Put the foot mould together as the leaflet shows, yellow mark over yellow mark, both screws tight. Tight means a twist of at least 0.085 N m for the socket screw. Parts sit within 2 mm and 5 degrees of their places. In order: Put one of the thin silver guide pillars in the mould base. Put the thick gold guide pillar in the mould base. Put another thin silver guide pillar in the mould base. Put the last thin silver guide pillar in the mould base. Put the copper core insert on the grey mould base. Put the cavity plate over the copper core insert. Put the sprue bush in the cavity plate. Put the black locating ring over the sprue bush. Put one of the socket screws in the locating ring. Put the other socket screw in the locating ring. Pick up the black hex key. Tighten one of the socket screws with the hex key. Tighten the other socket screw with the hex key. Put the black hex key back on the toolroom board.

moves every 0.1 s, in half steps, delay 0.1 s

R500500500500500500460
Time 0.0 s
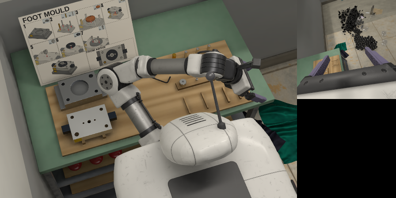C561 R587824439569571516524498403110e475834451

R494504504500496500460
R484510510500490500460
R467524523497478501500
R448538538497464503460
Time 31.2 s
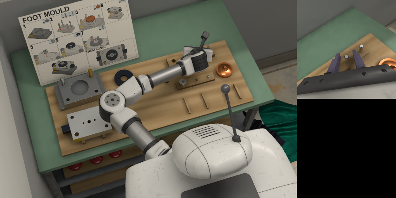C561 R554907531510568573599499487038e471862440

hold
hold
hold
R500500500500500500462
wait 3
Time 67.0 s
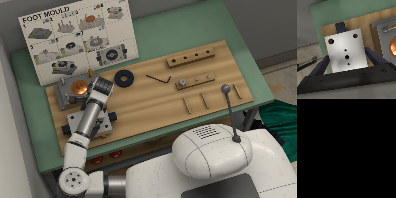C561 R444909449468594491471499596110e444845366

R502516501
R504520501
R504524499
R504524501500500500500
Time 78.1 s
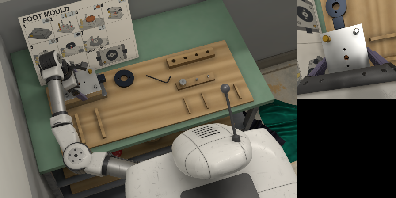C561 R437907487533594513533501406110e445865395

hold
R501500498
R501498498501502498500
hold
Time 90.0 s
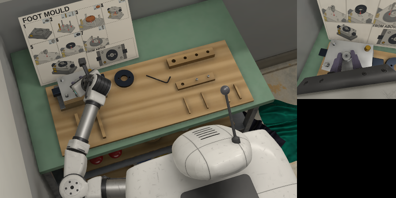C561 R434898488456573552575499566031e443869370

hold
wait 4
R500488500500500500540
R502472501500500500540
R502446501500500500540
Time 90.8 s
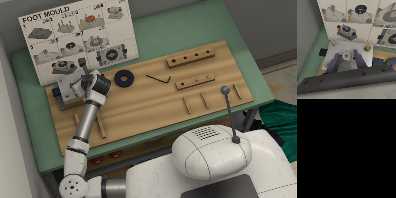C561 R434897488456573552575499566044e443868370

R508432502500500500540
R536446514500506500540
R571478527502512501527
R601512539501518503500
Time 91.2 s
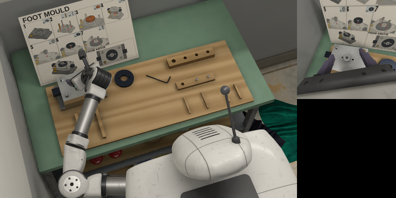C561 R437886489456573553576499565083e443862372

R614532543503520503500
R619542543504522501500
R617544542502520501500
R607546539502518501500
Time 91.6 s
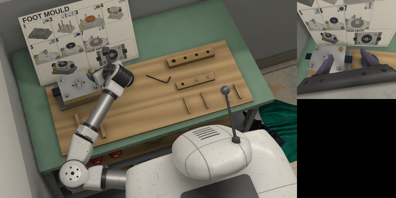C561 R458891497463571560584499554084e443865381

R592550534502516501500
R558560521502512501500
R527564509e505526512
R506554502e503524499
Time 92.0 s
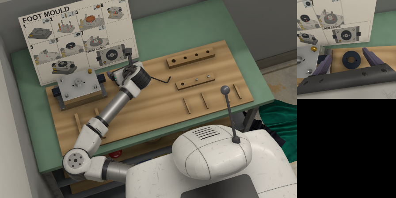C561 R477901504469570564589499545097e445870392

R500538500e501518496
R500520500
hold
hold
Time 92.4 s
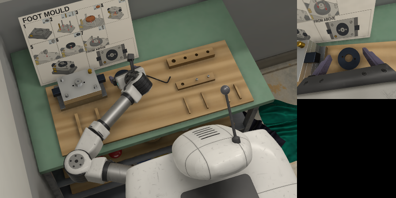C561 R477910504469570564590499544097e445874392

hold
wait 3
R500506500
R500514500
R500526500
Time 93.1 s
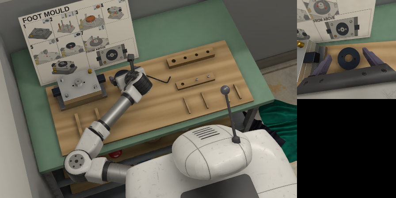C561 R477910504469570564590499544097e445874392

R500534500
R500532500
R500522500
R499510502499502502500
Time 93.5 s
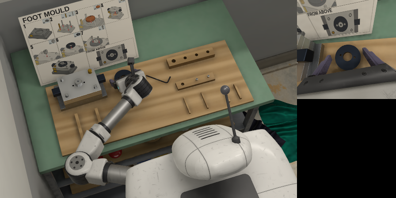C561 R477916504469570564590499544097e445877391

hold
R502500501500500500500
hold
hold
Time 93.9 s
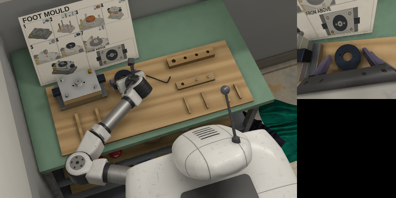C561 R477917504469570564590499544097e445878391

R500500500500500500460
R500500500500500500460
R500500500500500500460
R500500500500500500460
R498500499500500500460
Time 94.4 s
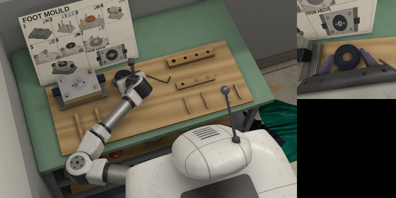C561 R478917504469570564590499544080e445878391

R498500499500500500490
R498500499500500500490
R500500500500500500490
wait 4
R500488500
R500472500
R500444500
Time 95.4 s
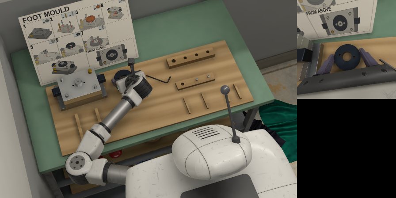C561 R477916504469570564590499544080e445878391

R500420500
R498400499
R492394498e496436501
R464404486500494500500
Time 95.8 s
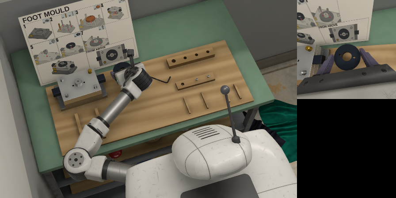C561 R477900504469570564590499544080e445871392

R433422474500490500500
R399452463502484501500
R382480455502482501500
R373496452500480500500
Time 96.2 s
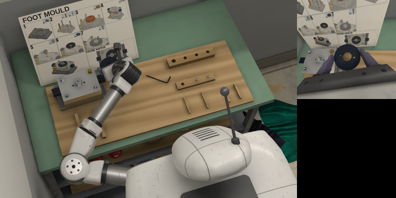C561 R463887498464570562586499551080e443862385

R376498453500482500500
R392504458500484500500
R414512466499486502500
R448522479
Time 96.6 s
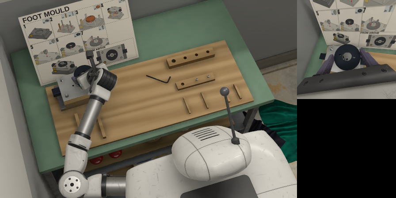C561 R439887490458570557580499560080e443864372

R478524491
R495516496502498501500
hold
hold
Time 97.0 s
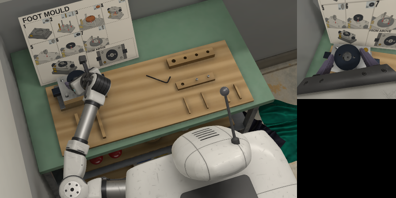C561 R434891488455570556578500563080e443867368

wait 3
R500498500
hold
hold
R499502502
R498506506
R498510506500502500500
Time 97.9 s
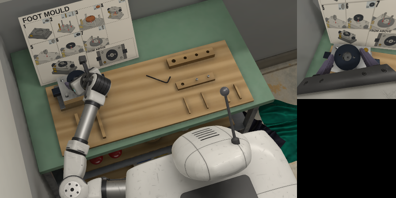C561 R434892488455570556578499563080e443867368

R499512504
R500516500
R500520500
R500528500
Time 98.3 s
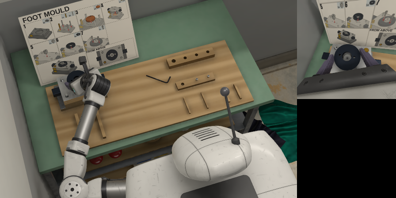C561 R434893489455569557578500562080e443869369

R502532501
R502528501
hold
hold
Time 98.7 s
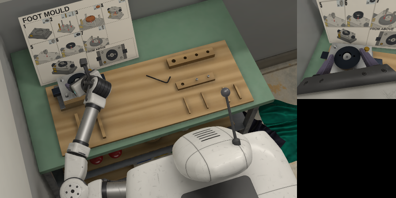C561 R434895489455568557578500562079e443870368

R499514502497500497500
R499502502499500497500
R499488502
R500474500501500503500
R500474500508500507500
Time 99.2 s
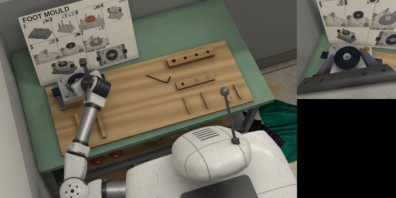C561 R434895489455569557578499562079e443870368

R501486496513500511500
R501496498515500511500
R503496499517500514500
R503498499517500514500
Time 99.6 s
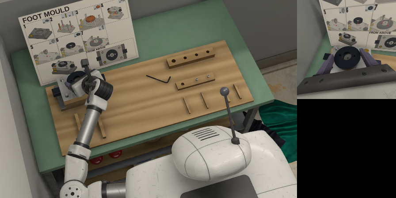C561 R434892489451562562578499562079e443871365

R503500497517500514500
R501498498517500512500
R501498496517500512500
R501498496517500514500
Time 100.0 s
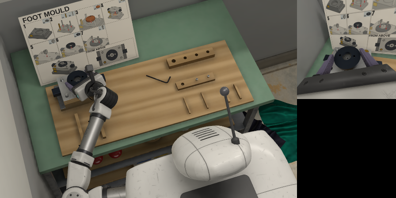C561 R434892488446550568578500562079e444877362

R503498497517500514500
R501498498513500511500
R503498499508500507500
hold
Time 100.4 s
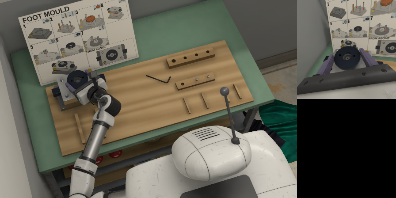C561 R434891488443537573578499562079e446885359

R500500500502500501500
hold
hold
hold
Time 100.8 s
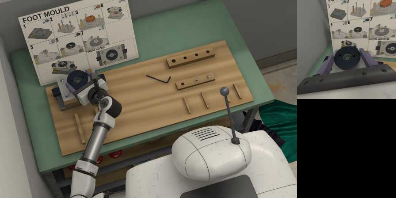C561 R434892488442536573578499562079e446886358

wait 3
R500500500498502499500e497486497
R500500500496504499500
R501500498494504498500
R501502498
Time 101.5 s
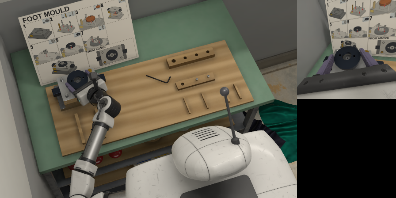C561 R434892488444537574579500561079e446884358

R500504500496502499500
R500508500
R500510500
R503514499
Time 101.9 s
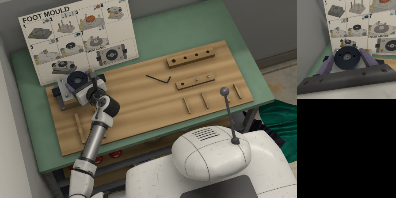C561 R434893488445540573580501560079e446882358

R500516500
R500518500
R500518500
R503512499
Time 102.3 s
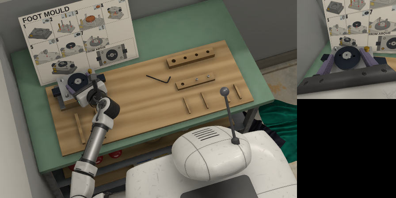C561 R434897488445540573580501560079e446885357

hold
hold
R500498500
hold
R500500500500500500510
R500500500500500500508
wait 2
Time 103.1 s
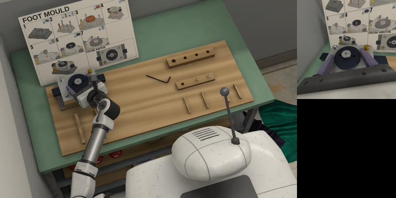C561 R434898488445540573580500560079e447886357

hold
hold
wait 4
R501500498
hold
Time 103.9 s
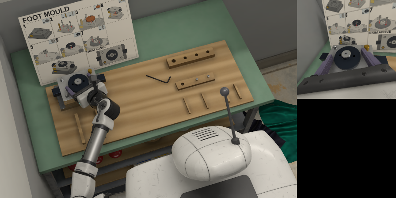C561 R434898488445540573580501560087e447886357

R500496500
R500490500
R500480500
R500468500
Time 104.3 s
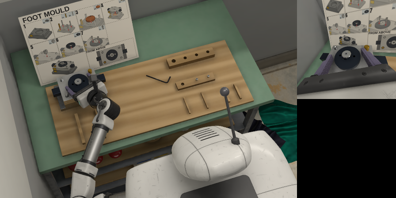C561 R434897487445540573580501560087e446886357

R500466500e494474504
R500472500e495476503
R500484500
hold
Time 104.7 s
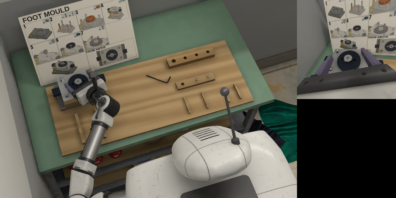C561 R434891487445540573580501560087e445882358

hold
hold
R506490502499502502460
R518482504495506503460
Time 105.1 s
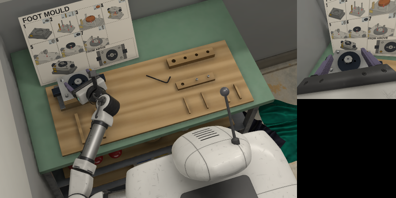C561 R435890487445540573580501560087e445881358

R546486509487520506460
R573498513478532510460e492442506
R600508516468544513460e491426514
R618514517464550514474
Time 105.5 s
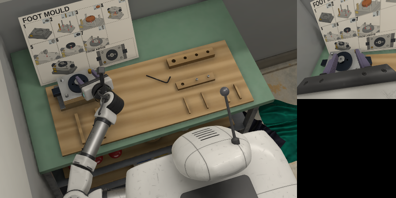C561 R445888489454545577588511546048e444875359

R627518518462554515500e494410538
R627518516462556515500
R627518516461556517500
R628518514462556515500
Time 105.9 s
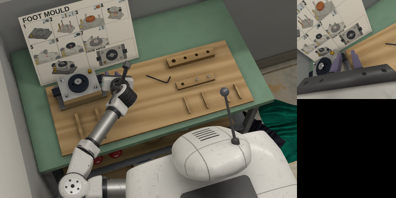C561 R470892493477562575596528506028e443857366

R626518514462556515500
R625518511460556514500
R625516511461556517500
R625518509461556517500
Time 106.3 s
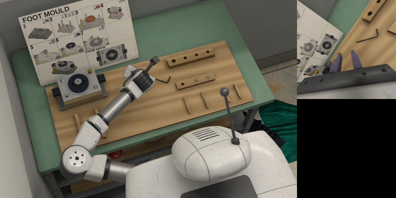C561 R496896495496579561586534462028e446843383

R621518508461556517500
R621516508460554514500
R620516507462554515500
R620516505462556515500
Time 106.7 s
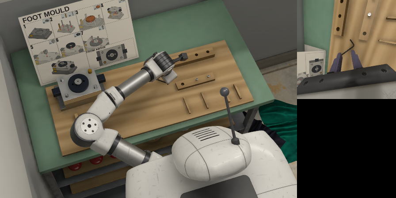C561 R520899497505593537560527425028e454836407

R618514507461556517500
R614514505463554515500
R595526506468544513500
R572538505475534511500
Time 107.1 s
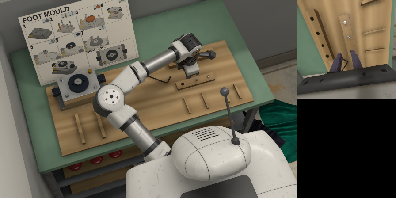C561 R544902498504599511524509403028e470836432

R539538502485520506500
R516532501
R500520500
hold
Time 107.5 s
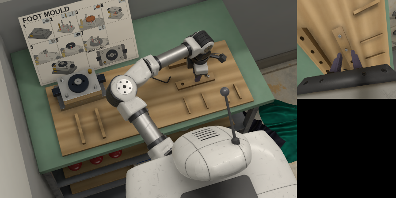C561 R551909499501600501512501401028e480840443

hold
hold
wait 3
R500510500
R498520499
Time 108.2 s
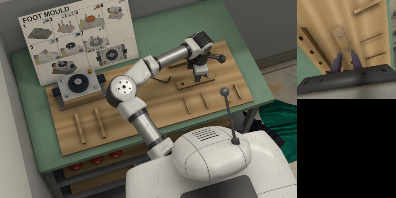C561 R551910499501600501513501401028e480841443

R497528501
R497524501
R498516499
hold
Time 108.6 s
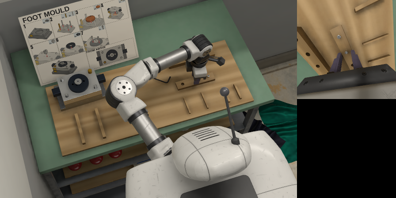C561 R551915499501600501513501401028e479843443

hold
hold
R501500503500502500472
hold
R500500500500500500500
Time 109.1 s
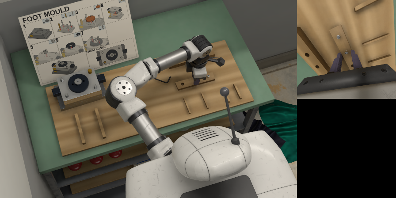C561 R551915499501600501512501401028e479843443

hold
hold
hold
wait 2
R500488500
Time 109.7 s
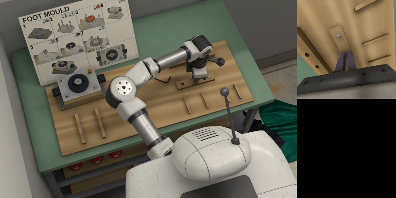C561 R550915499501600501512501401009e479843443

R500472500
R500446500
R501424498
R501404498
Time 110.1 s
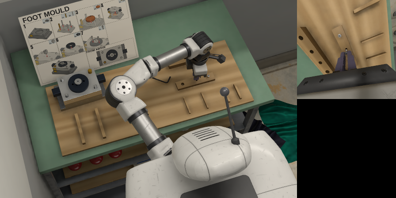C561 R550908499501600502512502401009e479841442

R494396498e499478491
R472402497500498500500e483488482
R441418493
R404448490500496500500
